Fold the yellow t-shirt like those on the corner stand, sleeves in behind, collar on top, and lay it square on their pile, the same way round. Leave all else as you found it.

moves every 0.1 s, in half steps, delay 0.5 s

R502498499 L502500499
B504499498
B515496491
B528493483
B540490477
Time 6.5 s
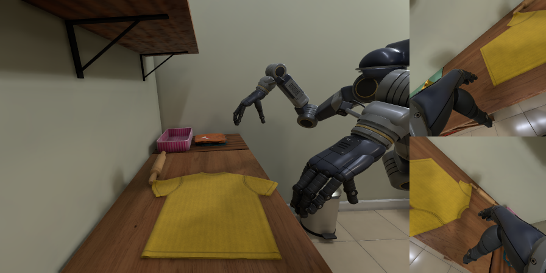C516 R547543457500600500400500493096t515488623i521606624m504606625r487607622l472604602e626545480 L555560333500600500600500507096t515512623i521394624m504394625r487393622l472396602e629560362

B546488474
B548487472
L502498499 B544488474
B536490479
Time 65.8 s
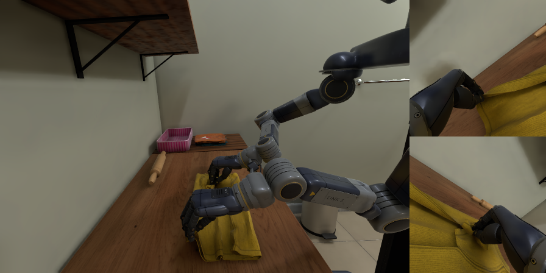C516 R503591412460591514415458531000t514546623i522552626m501551626r488546622l473549609e571547470 L487582344453588502588547495000t515461625i521448626m506449626r488453622l472451609e605579350

L479512503499500487500
L479514503500500485500
L479512503500500484500
L477512502498500483500
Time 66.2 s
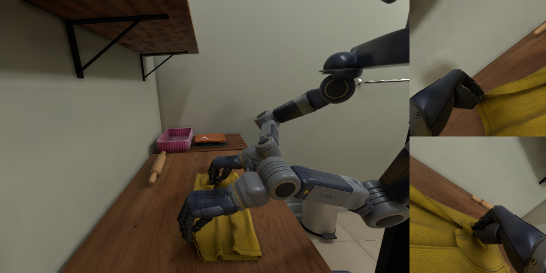C516 R503591412460591514415458531000t514546623i522552626m501551626r488546622l473549609e571547470 L486583345456590502590544495000t515461625i521448626m506449626r488453622l472451609e601577353

L477512502498500485500
L479512503500500485500
L479512501500500485500
L479510501499500487500
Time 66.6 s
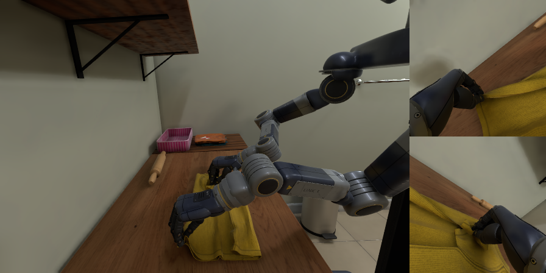C516 R503591412460591514415458531000t514546623i522552626m501551626r488546622l473549609e571547470 L481586345468595502594532495000t515461625i521448626m506449626r488453622l472451609e592573358

L483510502499500487500
L485508500501498490500e469476507
L489506501500498492500
L496502501
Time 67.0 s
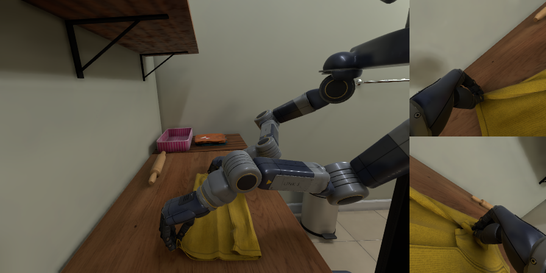C516 R503591412460591514415458531000t514546623i522552626m501551626r488546622l473549609e571547471 L476589346478598501597522495000t515461625i521448626m506449626r488453622l472451609e583567361

Li498523488
hold
L500500498
hold
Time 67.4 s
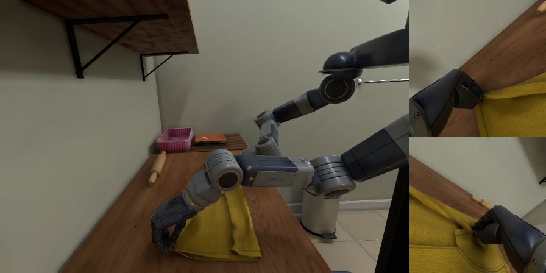C516 R503591412460591514415458531000t514546623i522552626m501551626r488546622l473549609e571547471 L472592347489599501599511495000t515461625i521448626m506449626r488453622l472451609e576562362

hold
L502498499
hold
hold
hold
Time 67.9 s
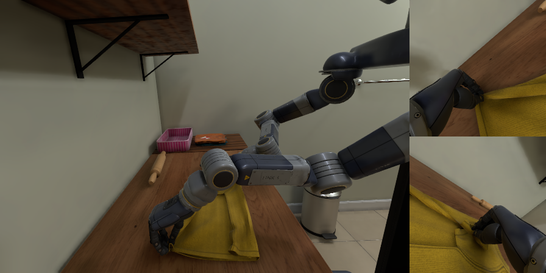C516 R503591412460591514415458531000t514546623i522552626m501551626r488546622l473549609e571547471 L471593347491600500600509495000t515460625i521447626m506449626r488453622l472451609e574561362

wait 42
L502496499500500502500
L504492499500500506500
L506488500500502508500
L506488500500502508500
L507488498501500511500
L509488498501500511500
L511486499501500511500
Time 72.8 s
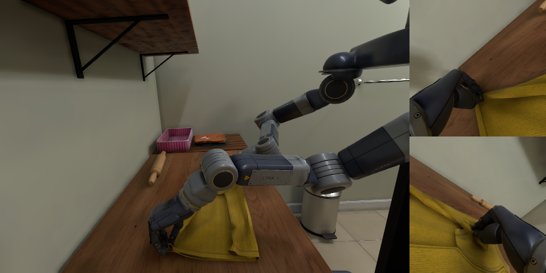C516 R503591412460591514415458531000t514546623i522552626m501551626r488546622l473549609e571547471 L471592347491600500599509495000t515460625i521448626m506449626r488453622l472451609e575561362

L511486499501500511500
L511486499501500513500
L513486497501500513500
L516486496501500513500
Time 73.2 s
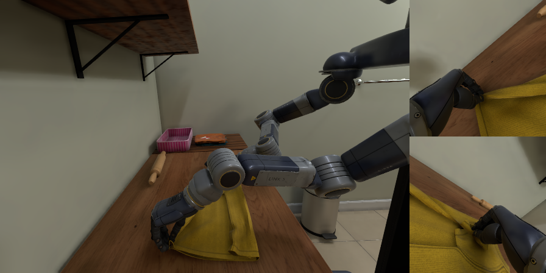C516 R503591412460591514415458531000t514546623i522552626m501551626r488546622l473549609e571547471 L472590347484599501599516495000t515460625i521448626m506449626r488453622l472451609e578563362

L517486496501500513500
L517484498500500515500
L519486499500500515500
L519490497500500515500
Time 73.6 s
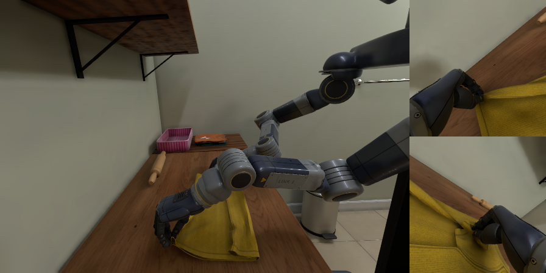C516 R503591412460591514415458531000t514546623i522552626m501551626r488546622l473549609e571547471 L473587347477597501597523495000t515460625i521448626m506449626r488453622l472451609e582566362

L519492497502500515500
L519492497503500513500
L521494497501500513500
L522496495500498515500e538516479
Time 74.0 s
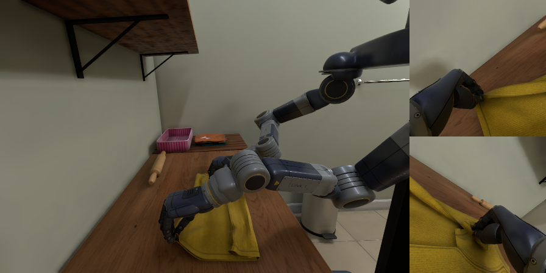C516 R503591412460591514415458531000t514546623i522552626m501551626r488546622l473549609e571547471 L476584346466594502594534495000t515460625i521447626m506449626r488453622l472451609e589570360

L523496498500500515500e539516477
L523498498500500515500
L524502496501500513500
L526506496501500513500
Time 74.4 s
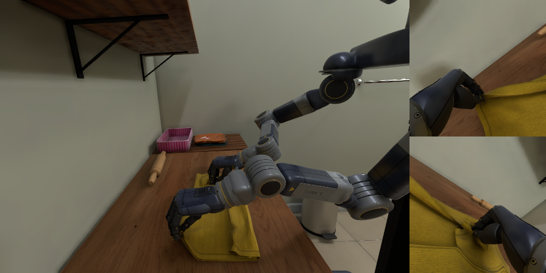C516 R503591412460591514415458531000t514546623i522552626m501551626r488546622l473549609e571547471 L480582346456590503590544495000t515460625i521447626m506449626r488453622l472451609e596575356

L526510496501500513500
L526516496501500513500
L522516495501500511500
L513516497500500508500
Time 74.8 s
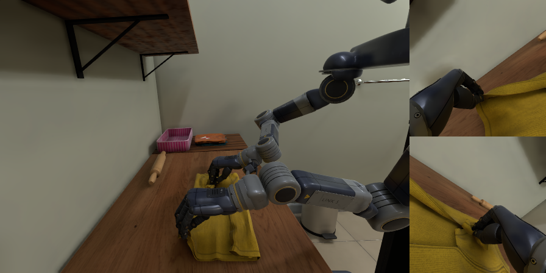C516 R503591412460591514415458531000t514546623i522552626m501551626r488546622l473549609e571547470 L484581345446584503584554496000t515460625i521447626m506449626r488453622l472451609e605579350

L508520500
L508522500
L506524500
L504522499
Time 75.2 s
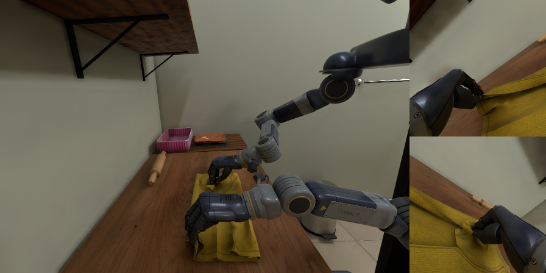C516 R503591412460591514415458531000t514546623i522552626m501551626r488546622l473549609e571547470 L489583345439579503579561496000t515460625i521448626m506449626r488453622l472451609e614583338

L504520499
L504512499
hold
hold
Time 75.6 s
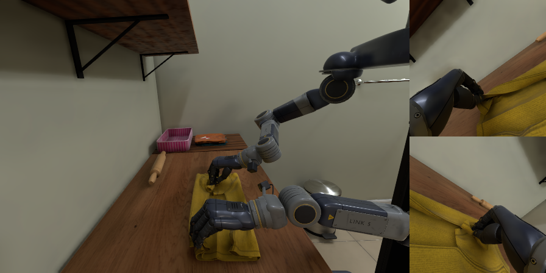C516 R503591412460591514415458531000t514546623i522552626m501551626r488546622l473549609e571547470 L491587345436577503576564496000t515460625i521448626m506449626r488453622l472451609e618585332

hold
hold
hold
L506496500
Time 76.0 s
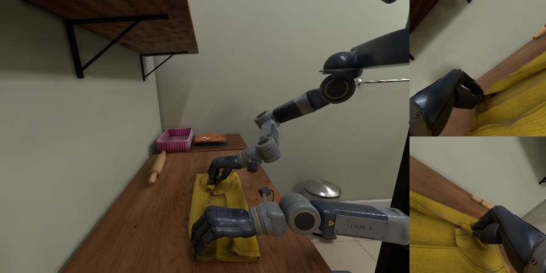C516 R503591412460591514415458531000t514546623i522552626m501551626r488546622l473549609e571547470 L491591345436577503577564496000t515460625i521448626m506449626r488453622l472451609e619585331

L511492499500498500500
L513488499500496500500
L514488502500496500500e512494532
L516490502500496500500e515492539
L516492500500494500500e517490539
L517494498500494500500e517488539
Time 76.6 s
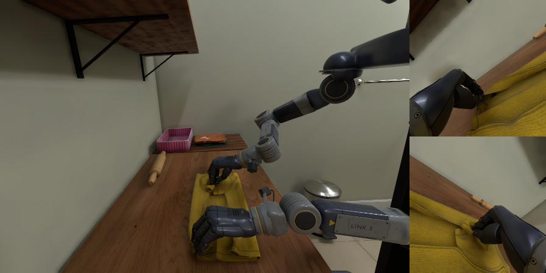C516 R503591412460591514415458531000t514546623i522552626m501551626r488546622l473549609e571547470 L491591344436577503577564496000t515460625i521448626m506449626r488453622l472451609e619585331

L518498501500494500500e516486541
L518502503500494498500e516484543
L518502501501494496500e514482543
L516502500500494498500e512482540
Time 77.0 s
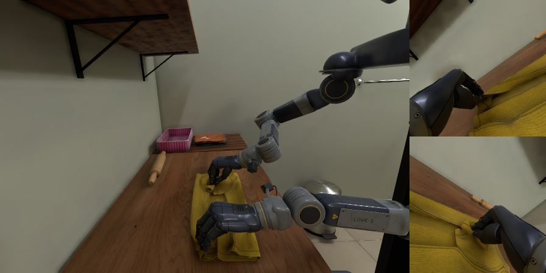C516 R503591412460591514415458531000t514546623i522552626m501551626r488546622l473549609e571547470 L494589345436577501577564499000t515460625i521448626m506449626r488453622l472451609e622583336

L516504502500496498500e511482536
L514506502500496498500e510482534
L512506501500496498500e507484529
L508504500e504492516
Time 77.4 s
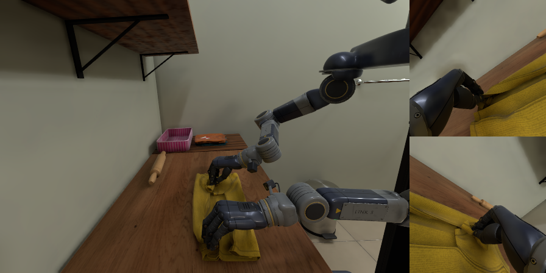C516 R503591412460591514415458531000t514546623i522552626m501551626r488546622l473549609e571547470 L497589345437578498578563502000t515460625i521448626m506449626r488453622l472451609e626580345

hold
hold
hold
hold
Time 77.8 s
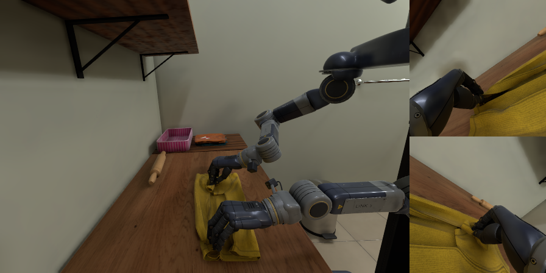C516 R503591412460591514415458531000t514546623i522552626m501551626r488546622l473549609e571547470 L500590345438579496578562505000t515460625i521448626m506449626r488453622l472451609e629576353

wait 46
L494494499500502498500
L488490499501506496500
L483488496503508497500
L480486497503508497500
L478486498503510495500
L478488498504512493500
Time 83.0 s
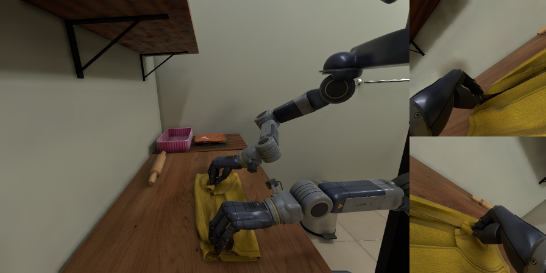C516 R503591412460591514415458531000t514546623i522552626m501551626r488546622l473549609e571547470 L501590345439579496579562506000t515460625i521448626m506449626r488453622l472451609e630575355

L478492498504512493500
L476494498504512493500
L473496499504512493500
L471496499504512493500
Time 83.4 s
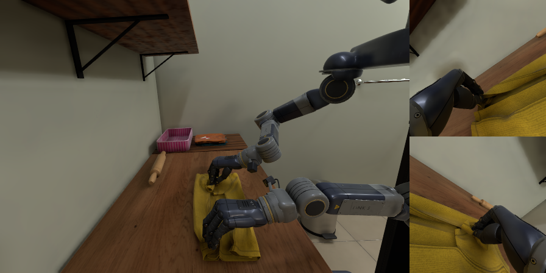C516 R503591412460591514415458531000t514546623i522552626m501551626r488546622l473549609e571547470 L497588345441581500581559502000t515460625i521448626m506449626r488453622l472451609e624579349

L469498498504512491500
L469500498504512491500
L469502498504510491500
L469504498505510489500
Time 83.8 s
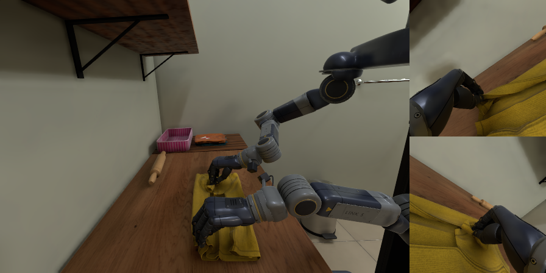C516 R503591412460591514415458531000t514546623i522552626m501551626r488546622l473549609e571547470 L492586345446584507584554497000t515460625i521448626m506449626r488453622l472451609e615582342

L471504501505510489500
L471506501502510490500
L473508499502508490500
L475508500502506490500
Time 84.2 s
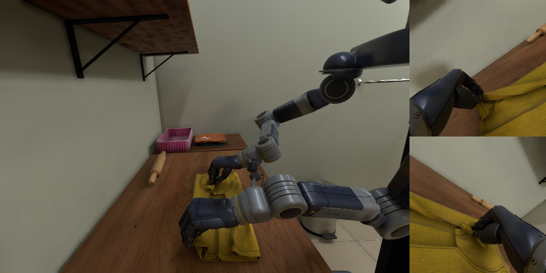C516 R503591412460591514415458531000t514546623i522552626m501551626r488546622l473549609e571547470 L485587346454587515587548490000t515460625i521447626m506449626r488453622l472451609e603580348

L477510500501506490500
L477510500501506490500
L481510501500504492500
L485508500501502494500
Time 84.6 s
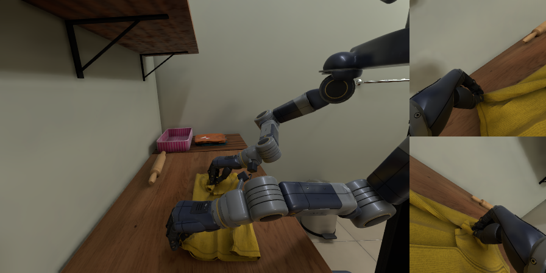C516 R503591412460591514415458531000t514546623i522552626m501551626r488546622l473549609e571547471 L478588346462590520590541484000t515460625i521448626m506449626r488453622l472451609e591576352

L492504500501502496500
hold
hold
hold
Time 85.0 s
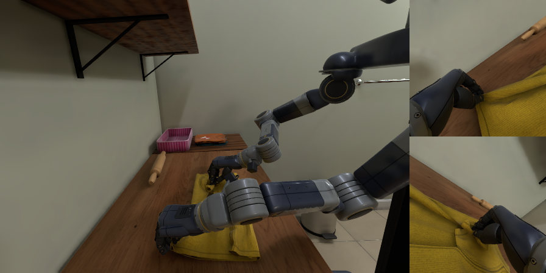C516 R503591412460591514415458531000t514546623i522552626m501551626r488546622l473549609e571547471 L474590347470593523592535480000t515460625i521448626m506449626r488453622l472451609e581571352

hold
R502498499499500498500t506533481i496477489m504490494r499502500l499502500
R502498499498500493500t504514493i498492496m502500498r499507501l498509501
R502496499496502491500t501487500i499511500m501514500r499524502l498522501
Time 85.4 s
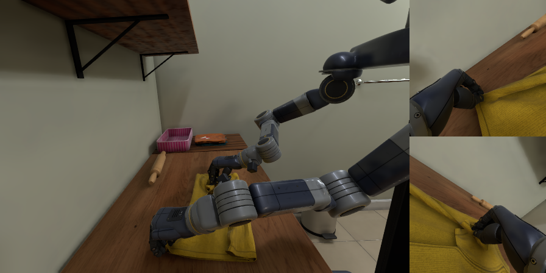C516 R503591412460591514415458531000t514546623i522552626m501551626r488546622l473549609e571547471 L471592347474594524593531479000t515460625i521448626m506449626r488453622l472451609e578569352

R502496499497502489500t500475501i499518500m500517499r500523500l500521500
R504496499497500489500t502472502i498519500m501515499
R505494497495500488500t501484501i499512499m501509500l502507499
R505494497495500486500t500496500i500503499e493490502
R504496499495500486500m500501500
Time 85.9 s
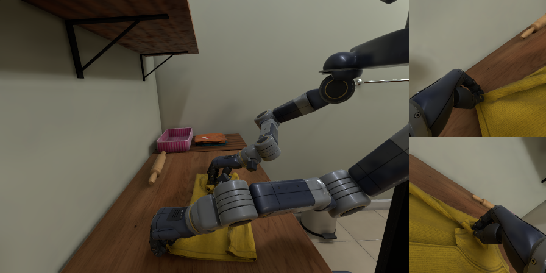C516 R503591412464592513413461531000t514547623i522554626m503555626r487551622l471555610e571547471 L471592347474594524593531479000t515460625i521448626m506449626r488453622l472451609e578569352

R504496499497500489500
R502496499497500489500
R503496497496500491500
R503496497498500493500
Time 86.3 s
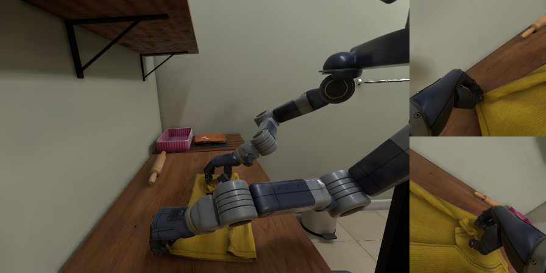C516 R504590411472596510410471533037t515520624i521573626m504572625r487572622l472573610e571547471 L471592347474594524593531479000t515460625i521448626m506449626r488453622l472451609e578569352

R504498499499500496500
R502498500
hold
hold
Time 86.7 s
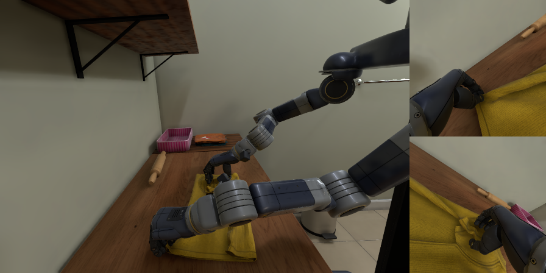C516 R505590411480598508408479534036t515521624i521572625m504572625r487572622l473574609e570545471 L471592347474594524593531479000t515460625i521448626m506449626r488453622l472451609e578569352

hold
hold
hold
hold
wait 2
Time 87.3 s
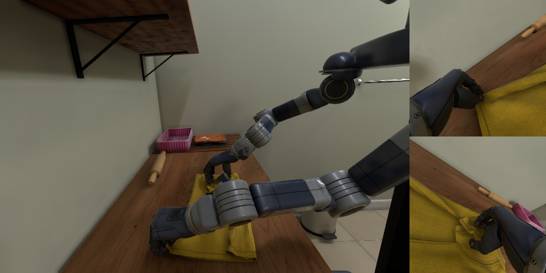C516 R505589411484598506408483534036t515521624i521572625m504572625r487572622l473574609e570545471 L471592347474594524593531479000t515460625i521448626m506449626r488453622l472451609e578569352

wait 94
R494498499497500495500
R488498499496502491500
R484498498495504488500
R484498498495504486500
R484498496493504486500
R486496497494506484500e483488487
R490496498494506484500e483486487
R493498496494506484500
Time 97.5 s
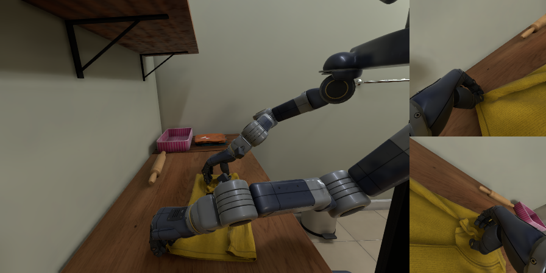C516 R503589411488599504407488535035t515521624i521572625m504572625r487572622l473574609e569545470 L471592347474594524593531479000t515460625i521448626m506449626r488453622l472451609e578569352

R500498494494506484500
R504498491493504488500
R508498485495504488500
R513498481495506488500
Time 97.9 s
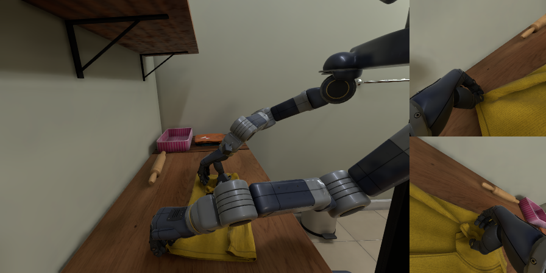C516 R500589410500600500408500539035t515521624i521572625m504572625r487572622l473574609e566543468 L471592347474594524593531479000t515460625i521448626m506449626r488453622l472451609e578569352

R516498479495506488500
R516498479495506488500
R518498478496504491500
R522500479497502495500
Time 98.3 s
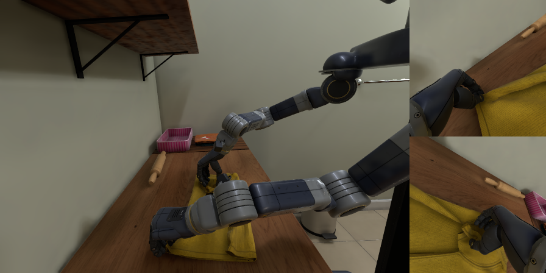C516 R500589409510599495410511542035t515521624i521572625m504572625r487572622l473574609e564542465 L471592347474594524593531479000t515460625i521448626m506449626r488453622l472451609e578569352

R526500480
R530500479e499502496
R532500479e498502493
R530500481e499504496
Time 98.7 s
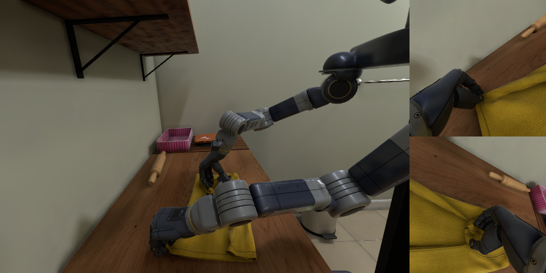C516 R504589404520597490414522545035t515521624i521572625m504572625r487572622l473574609e561542462 L471592347474594524593531479000t515460625i521448626m506449626r488453622l472451609e578569352

R523500481500496502500
R517498482501490504500
R513494483502482509500
R510492484503474513500
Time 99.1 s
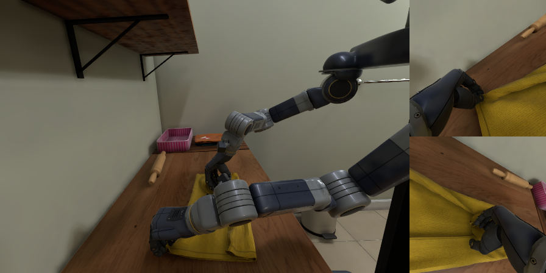C516 R509589399521597489414524545035t515521624i521572625m504572625r487572622l473574609e561543460 L471592347474594524593531479000t515460625i521448626m506449626r488453622l472451609e578569352

R510490486505472514500
R509488488505474514500
R509488490503476513500
R507486489501476511500
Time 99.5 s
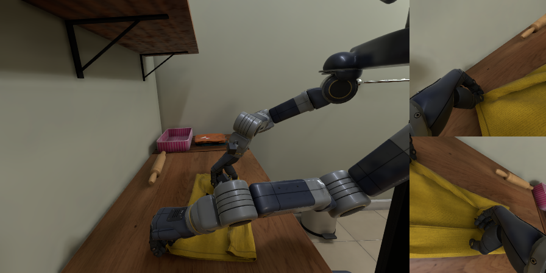C516 R514589395519598490411521541035t515521624i521572625m504572625r487572622l473574609e561544460 L471592347474594524593531479000t515460625i521448626m506449626r488453622l472451609e578569352

R506486491503478511500e501486513
R504488493503480511500
R504488493502482509500
R503488495500486506500
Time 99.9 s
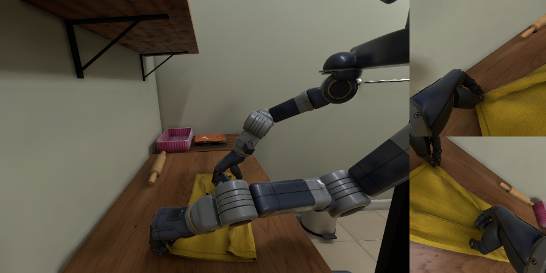C516 R515587393510599496403511523035t515521624i521572625m504572625r487572622l473574609e562543462 L471592347474594524593531479000t515460625i521448626m506449626r488453622l472451609e578569352

R505492497501492504500
R502498499
hold
hold
